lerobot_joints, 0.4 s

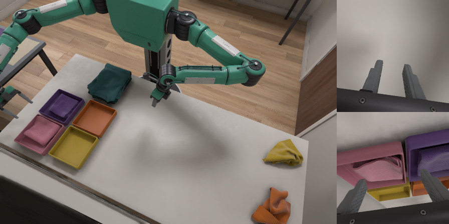R joints 82 46 -93 52 -53 78 -90, 730 -381 115, 0 59 -81, -100 1 0, 91. L joints 85 71 -85 135 86 -77 -34, 433 253 182, 15 -20 -97, -97 14 -18, 34. Torso joints 610. Base. Camera 934 502 1049, -47 -17 -86, -40 92 4
{"right_j1.pos": 82.2, "right_j2.pos": 45.7, "right_j3.pos": -92.7, "right_j4.pos": 52.0, "right_j5.pos": -52.6, "right_j6.pos": 78.1, "right_j7.pos": -90.4, "right_grip.pos": 83, "left_j1.pos": 84.6, "left_j2.pos": 70.7, "left_j3.pos": -84.9, "left_j4.pos": 135.3, "left_j5.pos": 85.9, "left_j6.pos": -76.9, "left_j7.pos": -34.2, "left_grip.pos": 31, "t1.pos": 609.9, "forward.pos": 0.0, "left.pos": 0.0, "turn_left.pos": 0.0}

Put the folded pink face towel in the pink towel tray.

{"right_j1.pos": 83.5, "right_j2.pos": 46.2, "right_j3.pos": -93.6, "right_j4.pos": 55.5, "right_j5.pos": -54.4, "right_j6.pos": 74.6, "right_j7.pos": -84.1, "right_grip.pos": 76, "left_j1.pos": 84.6, "left_j2.pos": 70.8, "left_j3.pos": -84.9, "left_j4.pos": 135.3, "left_j5.pos": 85.9, "left_j6.pos": -76.9, "left_j7.pos": -34.2, "left_grip.pos": 31, "t1.pos": 609.9, "forward.pos": 0.1, "left.pos": -0.2, "turn_left.pos": 0.0}
